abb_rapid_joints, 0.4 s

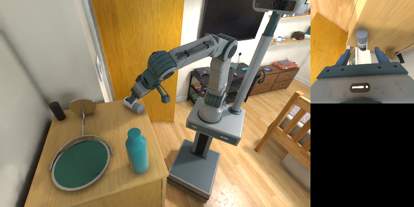R joints 4 15 -19 76 -30 84 -97, 492 -272 91, -13 -56 -82, 98 -22 0, 76. Torso joints 615. Camera 902 44 481, -66 -38 -64, -48 88 -2
MoveAbsJ [3.8,15.4,-18.5,76.3,-29.8,84.3,-97.1], vmax, fine, tool0;
g_MoveTo 76.1;
Set_torso [615.0];

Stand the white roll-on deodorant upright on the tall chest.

MoveAbsJ [4.7,15.6,-18.8,78.1,-29.6,81.9,-97.3], vmax, fine, tool0;
